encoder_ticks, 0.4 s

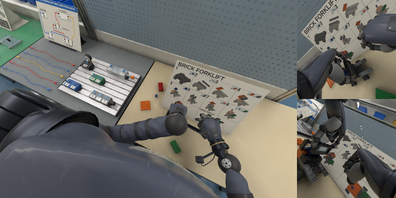R joints -28 28 -14 121 64 -12 -49, 389 -121 905, 53 36 -77, 63 44 64, 0, tips 21 44 80, 18 47 124, 6 44 75, -10 40 66, -22 39 59. L joints 6 5 -58 121 -24 -99 51, 348 -25 917, -1 0 -100, -100 1 1, 39, tips 15 -10 124, 14 -84 125, 6 -45 63, -10 -43 56, -22 -41 51. Torso joints 801. Base. Head 25 62. Camera 108 27 1493, 43 20 -88, 42 -91 0
1728,2372,1884,3421,2777,1909,1495,0,21,44,80,18,47,124,6,44,75,-10,40,66,-22,39,59,2114,2102,1386,3430,1779,916,2624,39,15,-10,124,14,-84,125,6,-45,63,-10,-43,56,-22,-41,51,801,0,0,2048,2332,2754

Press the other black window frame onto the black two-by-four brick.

1728,2373,1884,3420,2778,1910,1495,0,22,44,80,18,48,125,6,44,75,-10,40,66,-22,39,60,2099,2128,1386,3420,1779,961,2638,24,15,-22,123,16,-72,124,6,-45,63,-11,-43,55,-22,-41,51,801,0,0,2048,2331,2753
